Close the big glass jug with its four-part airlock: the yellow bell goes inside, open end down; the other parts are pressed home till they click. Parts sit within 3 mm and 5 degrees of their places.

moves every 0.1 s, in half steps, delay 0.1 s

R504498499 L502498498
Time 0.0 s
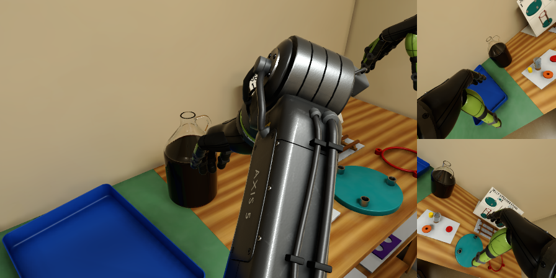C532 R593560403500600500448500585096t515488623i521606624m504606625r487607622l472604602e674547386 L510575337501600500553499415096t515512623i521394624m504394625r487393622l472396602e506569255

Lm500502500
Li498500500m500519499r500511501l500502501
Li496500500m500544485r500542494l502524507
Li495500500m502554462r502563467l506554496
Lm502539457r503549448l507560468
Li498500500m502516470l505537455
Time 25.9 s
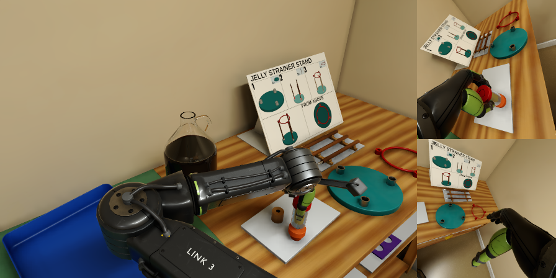C532 R637560377500600500520500598096t515488623i521606624m504606625r487607622l472604602e686547310 L552634381501600502464502407027t515474624i524432625m506432625r490458556l478458551e470586330

L500518498
L499516496498500502500
L497520495
L498522498496500501500
L496522497
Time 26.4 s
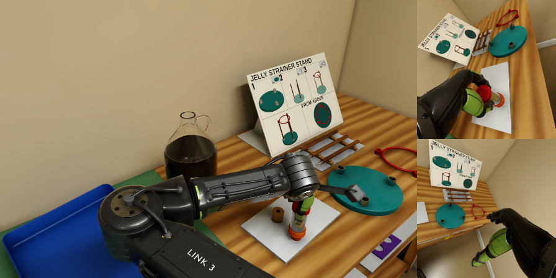C532 R638560377500600500520500598096t515488623i521606624m504606625r487607622l472604602e686547310 L552637381501600502464502407027t515474624i524432625m506432624r490458556l478458551e470587330

hold
hold
L498508498498500502500
L500496498500500500500
L498482502
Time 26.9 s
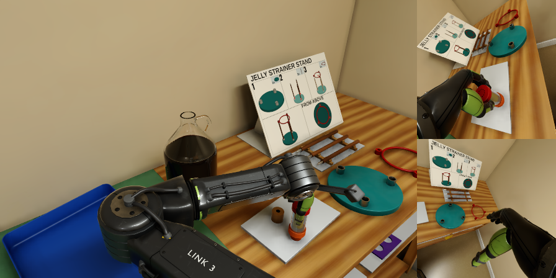C532 R638560377500600500520500598096t515488623i521606624m504606625r487607622l472604602e686547310 L551637381501600501463502407027t515474624i524432625m506432624r490458556l478458551e470587330

L491466504
L479450512500496500500
L465438522500492500500
L452426530500486500500e493480482
L447418535502482500500e495476485
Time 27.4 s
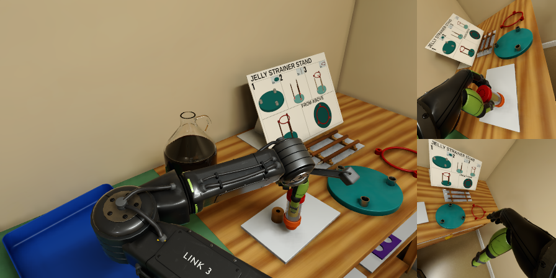C532 R638560377500600500520500598096t515488623i521606624m504606625r487607622l472604602e686547310 L547628384502600501466502406027t515474624i524433625m506432625r490458556l478458551e469586328

L444414536502478500500
L444414536500478502500
L447416535500478502500
L447414535500478500500
L447412535500478500500
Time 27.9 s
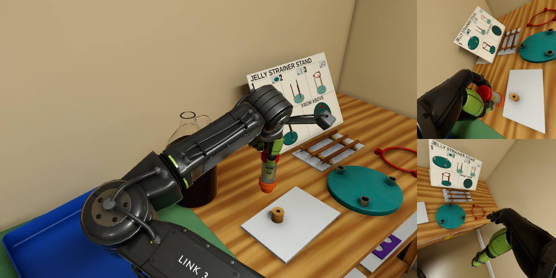C532 R637560377500600500520500598096t515488623i521606624m504606625r487607622l472604602e686547310 L531606395501600502485502401027t515474624i524433625m506432625r490458556l478458551e468580326

L444414536500478502500
L442418538502478502500e518466512
L440422540502478500500e519466510
L437426541502476500500e524466515
L435432545502478502500e527466517
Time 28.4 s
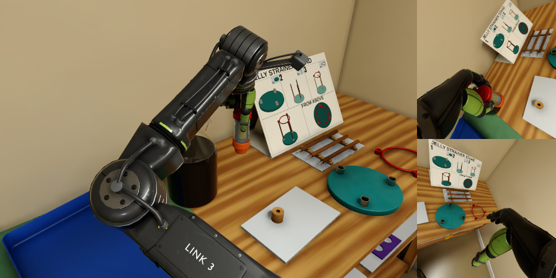C532 R637560377500600500520500598096t515488623i521606624m504606625r487607622l472604602e686547310 L515584406501600502506501400027t515474624i524433625m506432625r490458556l478458551e473572329

L428440548502478502500
L426448549500478500500
L428460548500478500500
L432472546502482502500
L442486538502488502500
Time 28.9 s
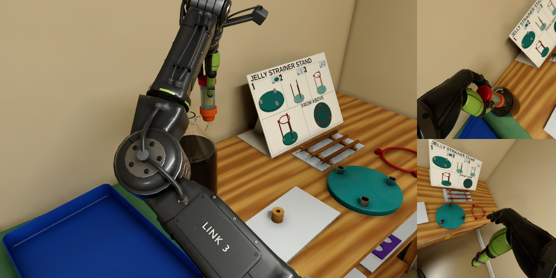C532 R637560377500600500520500598096t515488623i521606624m504606625r487607622l472604602e686547310 L495570419502600501526501403027t515474624i524433625m506432625r490458556l478458551e481564335

L454494530502492502500
L472500519
L484502511
hold
L500498500
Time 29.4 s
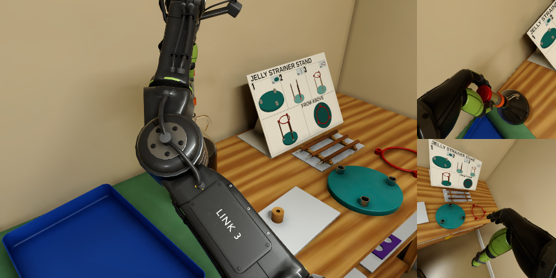C532 R637560377500600500520500598096t515488623i521606624m504606625r487607622l472604602e686547310 L484569426501600501532501405027t515474624i524433625m506432625r490458556l478458551e487562339

hold
L500496498
L500496498
hold
hold
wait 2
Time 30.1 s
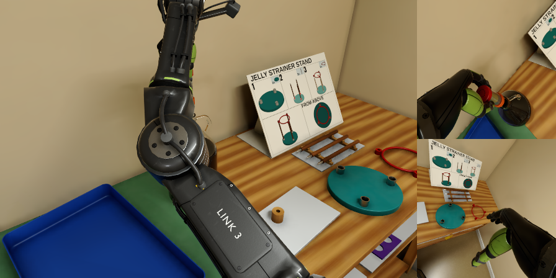C532 R637560377500600500520500598096t515488623i521606624m504606625r487607622l472604602e686547310 L484569427500600502532502405027t515474624i524433625m506432625r490458556l478458551e487562339

L503496496
hold
L503496496
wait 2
L503508496
L503518494
L501522494
L503518496
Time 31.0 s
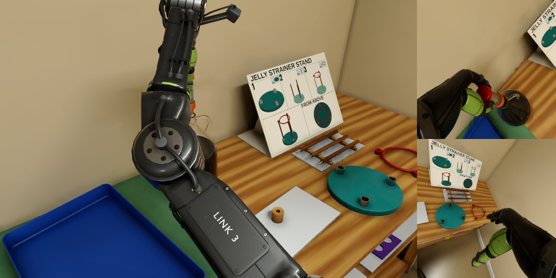C532 R637560377500600500520500598096t515488623i521606624m504606625r487607622l472604602e686547310 L484572426500600502532502405027t515474624i524433625m506432625r490458556l478458551e485563338

L502510498
hold
L503496496
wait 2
L500504498
L500516498e490504490
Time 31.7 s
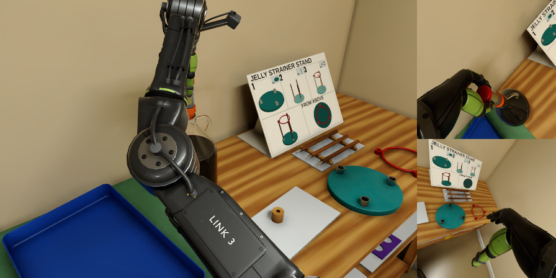C532 R637560377500600500520500598096t515488623i521606624m504606625r487607622l472604602e686547310 L484574426500600502532502405027t515474624i524433625m506432625r490458556l478458551e484565338

L500520498e489506492
L498518500498500500500
L498520500
L496522501
L496522501
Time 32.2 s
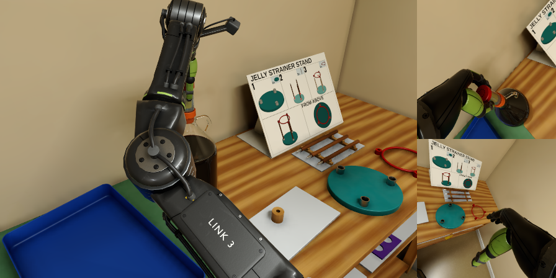C532 R638560377499600500520500598096t515488623i521606624m504606625r487607622l472604602e686547310 L484577426500600502532502405027t515474624i524432625m506432625r490458556l478458551e482566337

L496522501496498499500
hold
hold
L496518499t502475492i498512497m499512496
L498514500498500502500t500496499i500502499m500502499
L500508500t500502500i500498500m500499500
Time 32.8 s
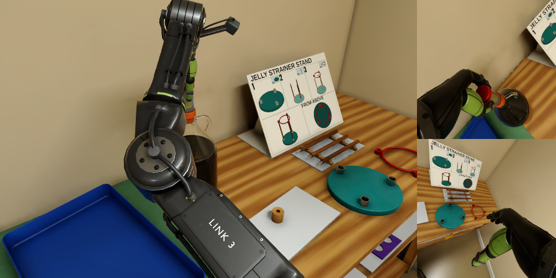C532 R638560377499600500520500598096t515488623i521606624m504606625r487607622l472604602e686547310 L484577426501600502532502405028t515474624i524432625m506432624r490458556l478458551e482566337

L500502498500500500500t500504500i500496500m501497500
L503498496t500509500i500492501m500492501r500501501l500501501
L503492496t500521499i500480500m500479500r500503503
L503488494t500522500i500480500m500479500r500501506l501502505
L505486495t500514500m500487500r500500505l501501503
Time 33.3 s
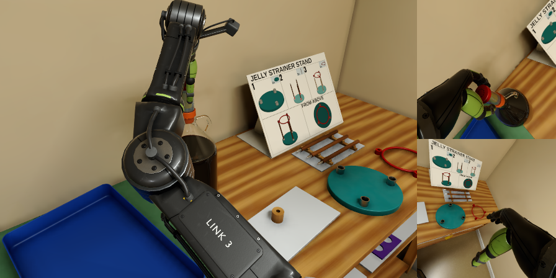C532 R637560377500600500520500598096t515488623i521606624m504606625r487607622l472604602e686547310 L484578427501600502532502405051t515486624i524421626m506420625r490459557l478459552e482567337

L503480496t500504500r500501504l501501506
L502470498r500500502
L502452498r500500502l500501504
L505438497r500500502
L514434490r500500502l500500501
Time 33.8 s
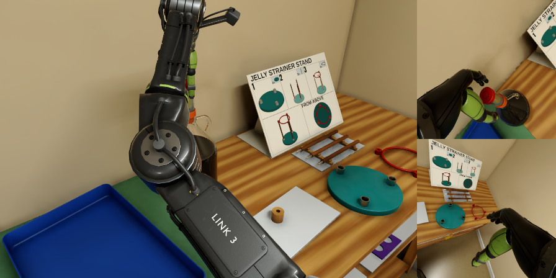C532 R637560377500600500520500598096t515488623i521606624m504606625r487607622l472604602e686547310 L484571426501600502532502405077t515499624i524408625m506407625r490460564l479461559e486563338

L528436483
L548444474
L563456467
L568470464e495486485
L566480464
